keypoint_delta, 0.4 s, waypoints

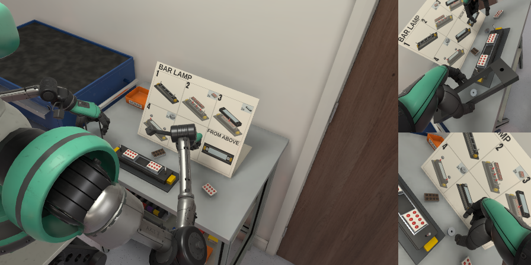R -9 841 813, 0 100 0, 16 0 99, 27, tips 15 18 124, 15 76 125, 6 44 74, -10 40 66, -21 39 60. L -330 829 893, 1 100 0, -94 1 -33, 47, tips 15 -16 124, 23 -78 125, 7 -78 125, -10 -43 56, -22 -42 51. Base. Camera 939, 3 67 74, 100 -5 0

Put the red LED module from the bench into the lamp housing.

R527503479485500503514500494t500500500m500500500r500500500l500500500 L500499500514501505486501495t504458486i498523495m499521494r500501500l501500500 B500500500
